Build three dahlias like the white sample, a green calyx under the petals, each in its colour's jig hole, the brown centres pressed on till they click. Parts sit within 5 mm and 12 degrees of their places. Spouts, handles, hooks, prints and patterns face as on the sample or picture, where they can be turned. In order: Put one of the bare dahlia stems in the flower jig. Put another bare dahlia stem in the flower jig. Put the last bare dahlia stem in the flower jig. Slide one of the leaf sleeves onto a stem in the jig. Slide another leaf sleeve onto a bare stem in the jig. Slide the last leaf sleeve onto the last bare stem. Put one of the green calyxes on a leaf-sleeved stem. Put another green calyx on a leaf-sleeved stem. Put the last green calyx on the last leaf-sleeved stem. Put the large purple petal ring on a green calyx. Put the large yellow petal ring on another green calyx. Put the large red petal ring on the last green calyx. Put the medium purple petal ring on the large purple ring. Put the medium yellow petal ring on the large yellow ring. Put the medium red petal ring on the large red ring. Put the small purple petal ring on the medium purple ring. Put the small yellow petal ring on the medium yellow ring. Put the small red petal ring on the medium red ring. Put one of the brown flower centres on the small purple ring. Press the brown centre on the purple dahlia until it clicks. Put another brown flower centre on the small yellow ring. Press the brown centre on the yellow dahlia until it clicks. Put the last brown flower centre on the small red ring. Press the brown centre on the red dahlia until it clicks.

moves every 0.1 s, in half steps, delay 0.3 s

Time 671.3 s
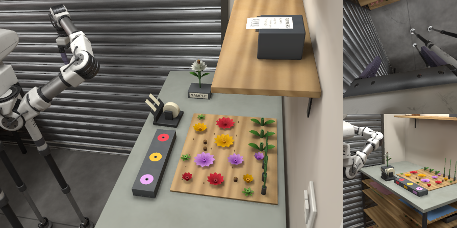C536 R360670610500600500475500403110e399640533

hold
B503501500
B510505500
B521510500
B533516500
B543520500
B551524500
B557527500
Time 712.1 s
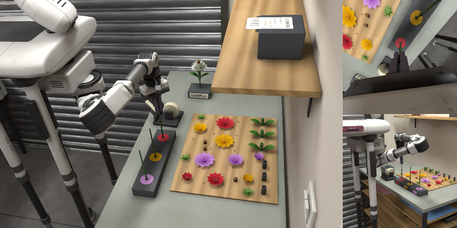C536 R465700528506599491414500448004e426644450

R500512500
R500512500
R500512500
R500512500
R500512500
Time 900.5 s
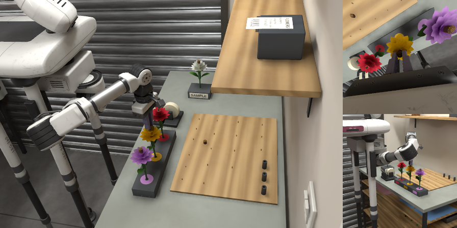C536 R456695497499600501452500412014e385650443

hold
hold
R500500500500500500510
R500500500500500500509
hold
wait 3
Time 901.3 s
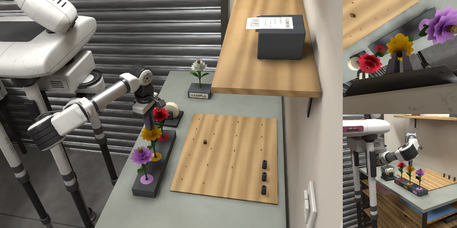C536 R457695498500600501452500412022e385650443

R500498500
R500492500
R500488500499498499500
R500486500
R500488500
hold
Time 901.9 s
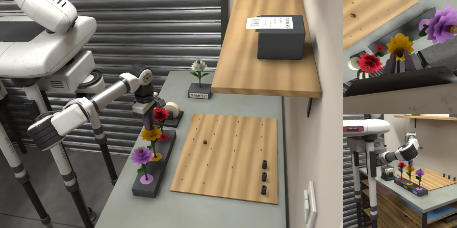C536 R457694498500600501452500412023e385649443

hold
hold
R500500500500500500477
hold
hold
hold
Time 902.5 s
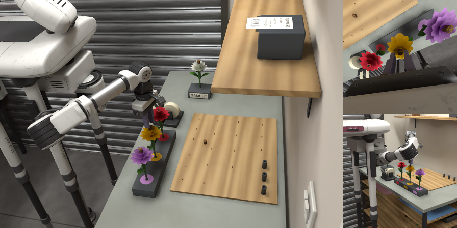C536 R457692498500600500453500412023e385649444

hold
hold
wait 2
R499506499
R499510499
R499514499
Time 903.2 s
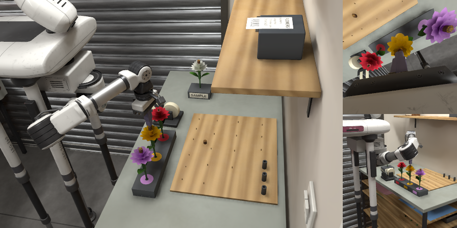C536 R457692498500600500453500412000e385649444

R499514499
R497518500
R499522501
R500524500
hold
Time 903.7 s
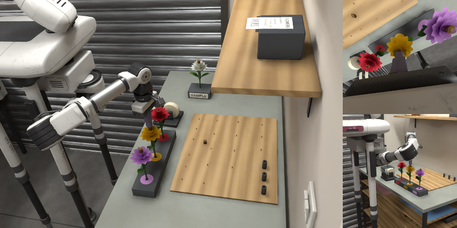C536 R456694497501600500453500412000e385650443

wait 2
R500514500
R500508500e497494503
R499504501
R496502502
R496502502
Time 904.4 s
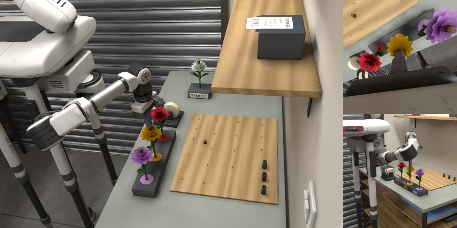C536 R456694497500600500453500412000e385650443

hold
R503502500
R506502500
R508502500
R508502500
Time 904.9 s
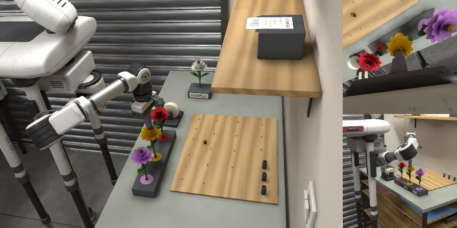C536 R456694498500600500453500412000e384649444

hold
R503502500
hold
hold
hold
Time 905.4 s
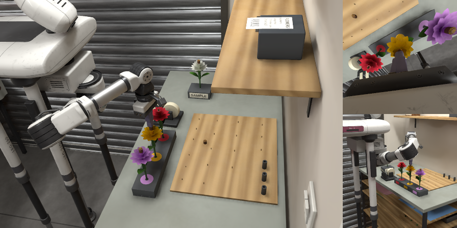C536 R458694498500600500453500412000e386649444

R500500500
R500496500
R500492500
R500492500
R500494500
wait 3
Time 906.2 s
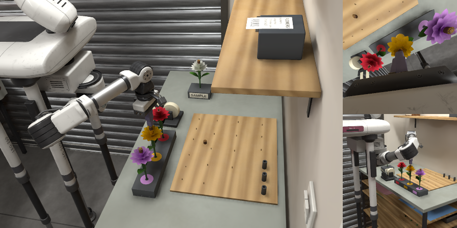C536 R458693498500600500453500412000e386648444

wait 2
R500488500
R506478503500500500529
R529482514
R556500526
R577528535
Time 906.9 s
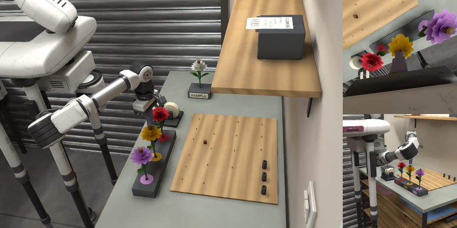C536 R458691498500600500453500412000e386647444

R584552539e608506503
R584566542e616534500
R583570541e610538506
R582572539
R580574538
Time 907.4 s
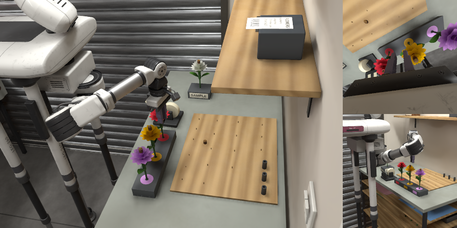C536 R474696505500600500453500412029e410647445

R580576538
R580578538
R580578538
R577576538
R564578531
